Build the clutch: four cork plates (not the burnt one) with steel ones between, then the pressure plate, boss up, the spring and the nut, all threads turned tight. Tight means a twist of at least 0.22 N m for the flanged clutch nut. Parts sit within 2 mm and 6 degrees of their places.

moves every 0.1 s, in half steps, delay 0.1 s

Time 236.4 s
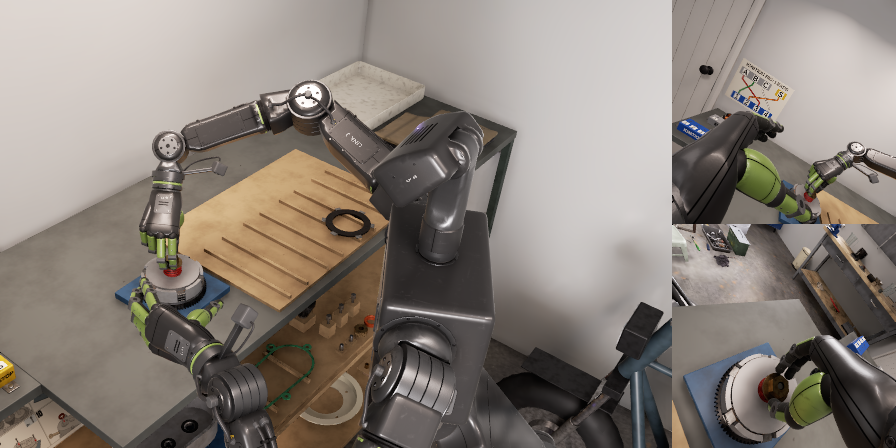C535 R437747563500600500494500400030t515524624i524569625m507569625r490540566l479539560e504677602 L457699478497523597597524498096t515512623i521394624m504394625r487393622l472396602e512749386

R504498500499508502500t500503500i500496500m500496500e509504510
R504498502500512500500t500503500i500496500m500496500e510508513
R502498501500520500500t500503500i500496500m500496500
R502498501500532500500t500503500i500501500m500501500
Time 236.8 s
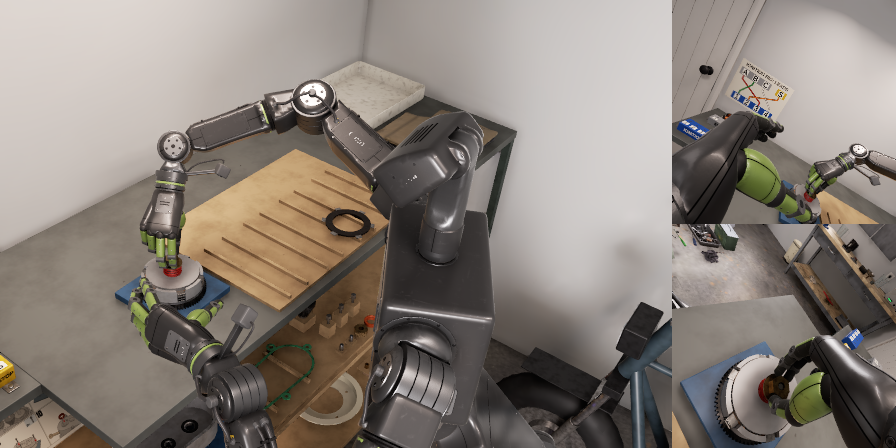C535 R437747562500600500484500401024t515527624i524566625m507566625r490540566l479539560e507677604 L457699478497523597597524498096t515512623i521394624m504394625r487393622l472396602e512749386

R502498501500560500500t500504499i499498499m499498499
R502500501500586500500t502514496i499493498m499492497r500500498l500500498
R503500499500596500500t503523492i498488496m499487495r500500497e534418481
R503498497500594500500t505526490i498487496m500488495l501500497
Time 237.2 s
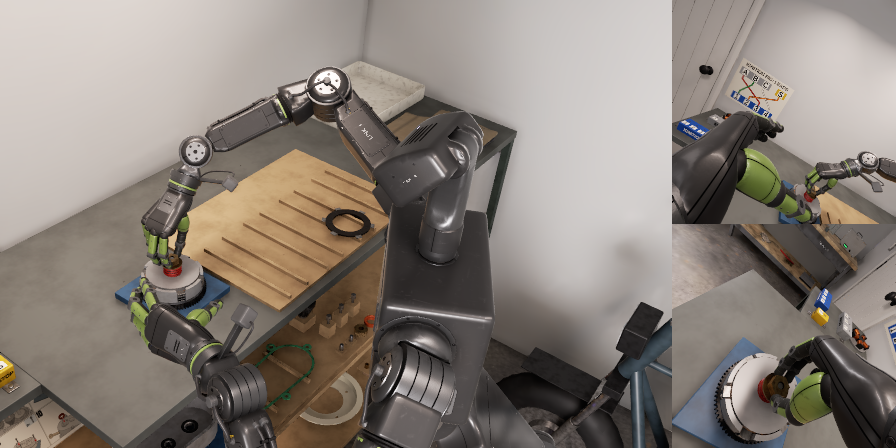C535 R437748563500600500433500425019t513529624i524564625m506563624r490540564l479539558e515666605 L457699478497524597597524498096t515512623i521394624m504394625r487393622l472396602e512749386

R503496497502570501500i498487496m500489496r500500497
R503496499502544501500r500500497l501500497e494446452
R503496499503530499500t506525491i498487496e496476477
R503498499501528498500m499488495r500500497l500500498e499490491
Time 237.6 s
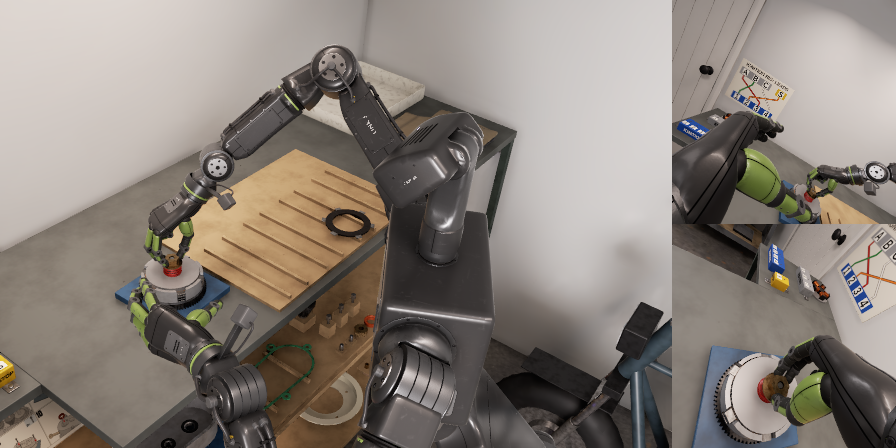C535 R437748563500600500410500457018t513530623i524564625m506564625r491540561l480539555e515654596 L457699478497523597597523498096t515512623i521394624m504394625r487393622l472396602e512749386

R503498497500528500500l500500498e500496496
R503498497500528500500r499500497l500500498e499498497
R501498498500528500500e499500497
R501498498501534498500e496502498
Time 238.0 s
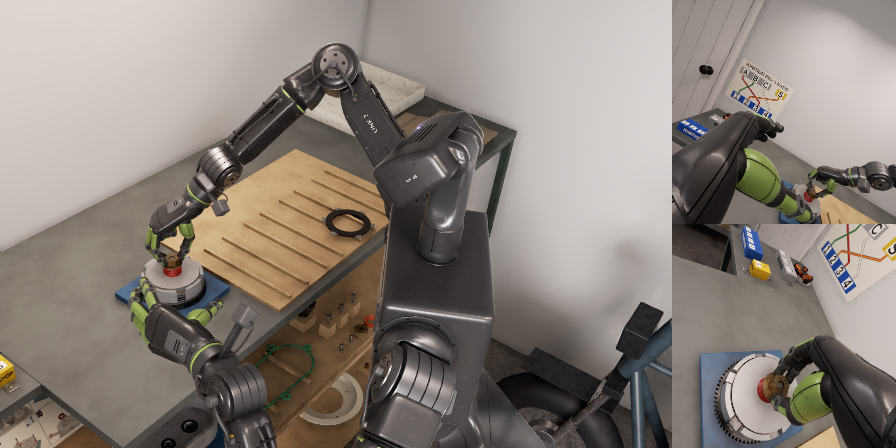C535 R437748563500600499403500476018t514531623i524564625m505563624r490540558l479539553e515653596 L457699478497523597597524498096t515512623i521394624m504394625r487393622l472396602e512749386

R502498496501544498500i497486496r500501499l500501499e495512507
R501498498502550501500e492522514
R501498498502552501500e489530517
R501498498500566500500e476540512
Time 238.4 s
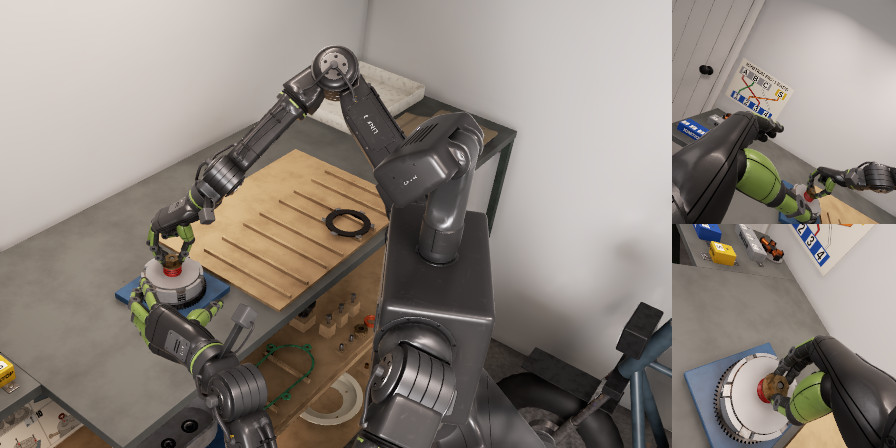C535 R438748563500600500401500511018t514530624i523564625m505563624r490541557l479540552e514657598 L457699478497523597597524498096t515512623i521394624m504394625r487393622l472396602e512749386

R499498497500586500500i498486495r500501499l500501499e460546499
R498496499501598498500e444544479
R498496499501600498500t506523492i498488496m500491496e437554474
R501496498502570501500t503511497i499495498m500496498e456548486
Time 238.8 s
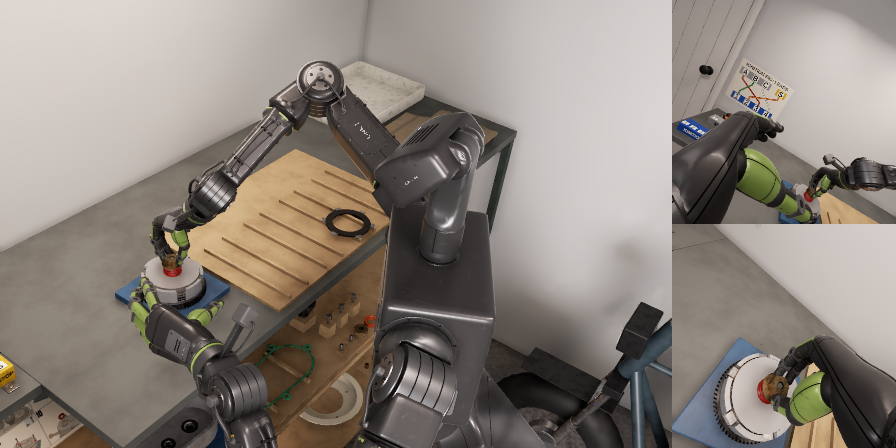C535 R437748563500600500429500571018t513530624i523563625m505562624r490541556l478541551e504667596 L457699478497523597597524498096t515512623i521394624m504394625r487393622l472396602e512749386

R500496500500526500500t501500500i500501500m500501500r500499501l500499501
R500496500501500498500t500498500i500503500m500503500
R502496501500492500500t501496500i500505500m500505500
R503498499500480500500t501493500i500508500m500508500r500500502l500500502
